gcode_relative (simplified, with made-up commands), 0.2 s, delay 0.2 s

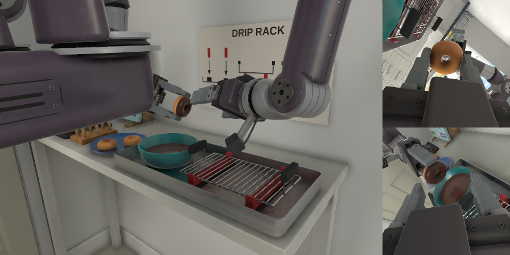R 346 -128 173, 30 92 -23, 80 -38 -47, 75. L 344 -29 162, 13 -96 -25, 43 -18 89, 49. Base. Camera -111 -473 298, 71 64 -29, 66 -75 -4

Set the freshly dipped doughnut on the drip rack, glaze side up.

T1 G91 G1 X-1.3 Y13.3 Z3.5 A5.5 B-2.8 C3.9 S75.4
T2 G91 G1 X-0.7 Y-2.8 Z6.6 A-6.5 B-0.3 C-2.0 S49.2
